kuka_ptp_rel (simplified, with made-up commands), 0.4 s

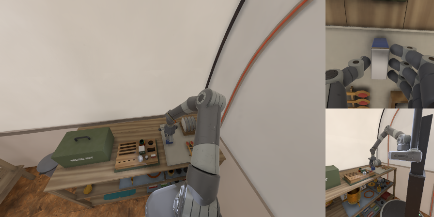R joints 36 54 33 103 -58 44 21, 588 -91 92, 0 0 -100, 99 -11 0, 36, tips 0 -31 176, 30 28 178, 0 29 178, -30 29 178. Torso joints 840. Base. Camera 22 134 959, 74 -21 -64, -27 -96 0

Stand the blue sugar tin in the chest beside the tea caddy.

PTP_REL {A1 -0.06, A2 0.09, A3 -0.12, A4 0.07, A5 -0.07, A6 -0.22, A7 0.18}
GRIP(15.1)
SET_thumb({thumb_x 0.0, thumb_y 4.3, thumb_z -4.1})
SET_index({index_x 0.0, index_y 0.9, index_z -2.1})
SET_middle({middle_x 0.0, middle_y 0.9, middle_z -2.1})
SET_ring({ring_x 0.0, ring_y 0.8, ring_z -2.1})
